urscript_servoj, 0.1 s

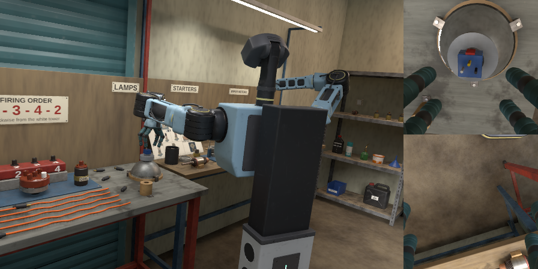R joints -13 131 27 117 -50 80 128, 394 -265 283, 0 0 -100, 0 100 0, 112, tips 19 -66 131, 19 66 131, -19 66 131, -19 -66 131. L joints 97 29 -97 58 -87 94 -41, 598 244 170, -3 9 -100, 35 -93 -9, 66, tips 19 41 131, 19 -41 131, -19 -39 131, -19 39 131. Torso joints 722. Base. Camera -813 641 507, 89 -42 -18, -41 -91 9
servoj([-0.2342, 2.2866, 0.4760, 2.0394, -0.8797, 1.3961, 2.2393]) # right
rq_move(0) # right
set_thumb([0.019, -0.066, 0.131]) # right
set_index([0.019, 0.066, 0.131]) # right
set_middle([-0.019, 0.066, 0.131]) # right
set_ring([-0.019, -0.066, 0.131]) # right
servoj([1.6917, 0.5127, -1.6924, 1.0197, -1.5130, 1.6376, -0.7086]) # left
rq_move(105) # left
set_thumb([0.019, 0.041, 0.131]) # left
set_index([0.019, -0.041, 0.131]) # left
set_middle([-0.019, -0.039, 0.131]) # left
set_ring([-0.019, 0.039, 0.131]) # left
set_torso([0.722])
set_base([0.000, 0.000, 0.0000])

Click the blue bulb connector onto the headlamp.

servoj([-0.2343, 2.2869, 0.4764, 2.0381, -0.8792, 1.3967, 2.2385]) # right
servoj([1.7883, 0.4586, -1.7027, 0.9115, -1.4644, 1.7257, -0.7682]) # left
rq_move(107) # left
set_thumb([0.019, 0.040, 0.131]) # left
set_index([0.019, -0.041, 0.130]) # left
set_middle([-0.019, -0.040, 0.131]) # left
set_base([0.000, 0.000, -0.0003])
